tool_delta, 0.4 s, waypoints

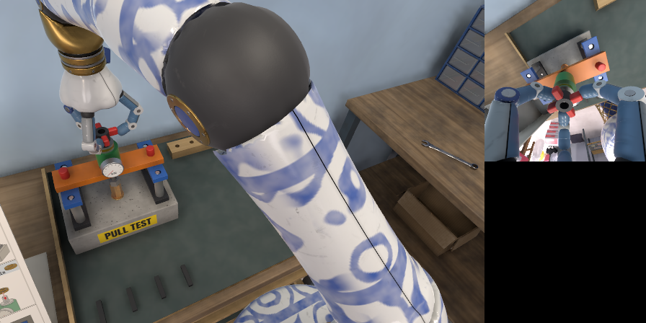R -199 434 437, 0 100 0, 89 0 -45, 35, tips 0 -23 131, 27 16 132, -20 9 130. Base. Camera 1453, 8 73 68, 99 -11 0

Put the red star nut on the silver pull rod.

R500499501499500498503t500498500i501500500m499500500 B500500500
